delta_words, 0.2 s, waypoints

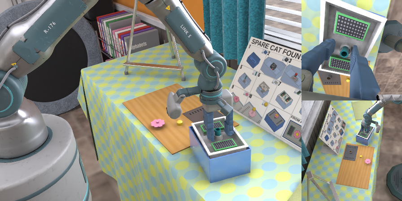R 119 621 840, 0 100 0, -98 0 -19, 44. Camera 726, -6 49 87, 99 13 0

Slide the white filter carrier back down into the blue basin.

R right 1 down 2 away 1 tipaway 0
